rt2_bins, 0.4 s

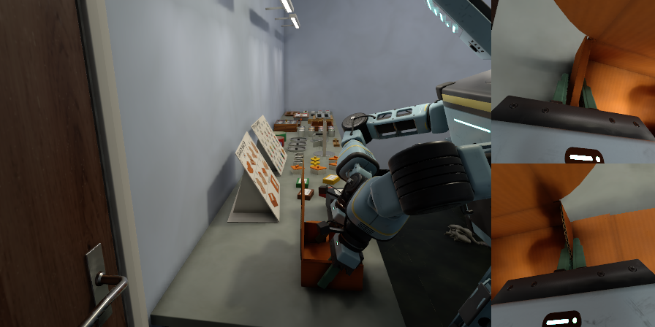R 472 -136 21, 57 -2 -82, -3 -100 0, 3. L 481 94 24, 49 -3 -87, -3 -100 2, 20. Base. Camera 558 873 552, 14 -95 -27, -99 -13 -4

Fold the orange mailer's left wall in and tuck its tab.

0 128 128 128 128 128 128 255 128 128 135 128 128 128 209 128 128 128
